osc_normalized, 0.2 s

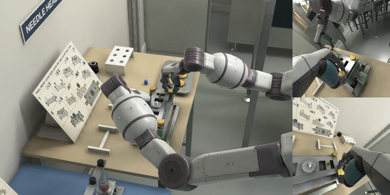R 706 -271 137, 0 0 -100, 89 -47 0, 18, tips 17 38 153, 35 75 154, 9 78 154. L 749 -41 134, 0 0 -100, 30 95 0, 18, tips 26 -38 153, 34 -77 155, 8 -77 154. Base. Camera 117 1130 1349, 35 -68 -64, -90 -44 -3

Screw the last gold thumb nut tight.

[0.000, 0.000, 0.000, 0.000, 0.000, 0.000, 0.95, 0.008, -0.003, -0.001, 0.000, 0.000, 0.000, 0.000, 0.000, 0.000, 0.000, -0.002, -0.001, -0.002, -0.003, -0.006, 0.95, 0.000, 0.000, 0.000, 0.000, 0.000, 0.000, 0.000, 0.000, 0.000, 0.000, 0.000, 0.000]
